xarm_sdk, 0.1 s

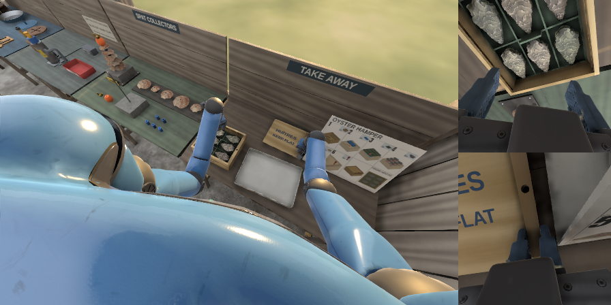R 672 -221 40, 24 -3 -97, -14 -99 0, 17. L 517 283 193, 14 15 -98, -76 64 -1, 94. Base. Camera 90 24 878, 43 17 -89, 38 -93 0
right.set_servo_cartesian([672.1, -220.6, 40.2, -180.0, -14.1, -8.2])
right.set_gripper_position(157)
left.set_servo_cartesian([517.2, 283.1, 193.1, -179.3, 11.9, -130.0])
left.set_gripper_position(850)
base.move(0.0, 0.0, 0.0)

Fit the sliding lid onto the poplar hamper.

right.set_servo_cartesian([670.7, -219.2, 58.8, -179.8, -14.2, -8.2])
right.set_gripper_position(3)
left.set_servo_cartesian([503.3, 303.5, 203.7, -177.0, 12.9, -130.0])
